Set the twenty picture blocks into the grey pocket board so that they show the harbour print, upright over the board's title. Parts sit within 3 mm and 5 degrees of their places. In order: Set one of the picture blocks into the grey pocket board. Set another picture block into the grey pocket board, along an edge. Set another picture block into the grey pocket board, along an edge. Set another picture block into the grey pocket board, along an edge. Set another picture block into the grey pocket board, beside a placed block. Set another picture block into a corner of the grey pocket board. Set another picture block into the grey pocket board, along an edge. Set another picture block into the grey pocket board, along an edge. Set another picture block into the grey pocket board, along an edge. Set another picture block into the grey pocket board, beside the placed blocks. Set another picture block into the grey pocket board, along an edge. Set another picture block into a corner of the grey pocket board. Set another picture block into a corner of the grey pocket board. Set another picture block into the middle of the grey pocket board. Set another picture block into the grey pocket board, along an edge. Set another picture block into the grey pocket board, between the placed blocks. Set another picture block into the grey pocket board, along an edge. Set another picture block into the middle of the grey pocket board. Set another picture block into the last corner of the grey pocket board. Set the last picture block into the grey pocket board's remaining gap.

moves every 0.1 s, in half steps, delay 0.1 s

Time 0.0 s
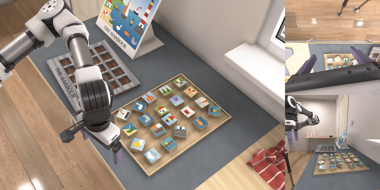C550 R479692357501600501423500564110e443642439

hold
B501498499
B504493498
B509485496
B513477493
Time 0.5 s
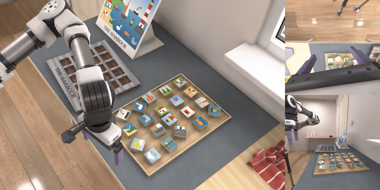C550 R481692356501600501423500564110e445642439

B516470491
B519465490
B521461489
B523459488
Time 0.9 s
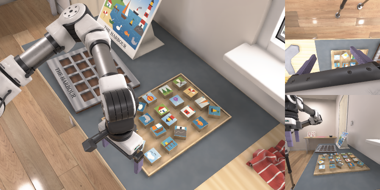C550 R496692349501600501425500566110e460642434

B523459488
B522460488
B520463489
B518467490
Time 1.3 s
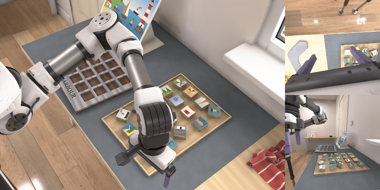C550 R515692340501600501428500569110e482642426

B516472492
B512478493
B508486496
hold
